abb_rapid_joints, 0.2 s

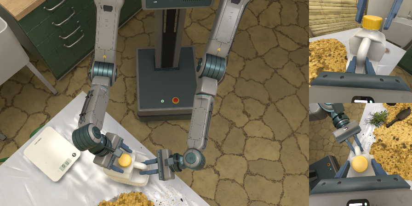R joints 44 10 79 38 -108 -55, 722 -234 265, 20 46 -87, 91 -41 0, 66. L joints 50 -18 33 55 -72 -88, 740 -171 172, 4 -91 -41, -100 -4 0, 24. Torso joints 798. Camera 910 -131 1267, -37 2 -93, 5 100 0
T_ROB_R: MoveAbsJ [43.6,10.1,79.3,37.9,-108.3,-55.1], vmax, fine, tool0;
T_ROB_R: g_MoveTo 66.0;
T_ROB_L: MoveAbsJ [50.4,-17.7,32.7,54.9,-71.9,-87.9], vmax, fine, tool0;
T_ROB_L: g_MoveTo 24.1;
Set_torso [798.4];

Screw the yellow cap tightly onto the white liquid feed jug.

T_ROB_R: MoveAbsJ [46.2,10.3,74.0,40.3,-111.4,-66.8], vmax, fine, tool0;
T_ROB_R: g_MoveTo 26.0;
T_ROB_L: MoveAbsJ [50.4,-17.9,33.0,54.1,-71.8,-87.4], vmax, fine, tool0;
T_ROB_L: g_MoveTo 0.0;
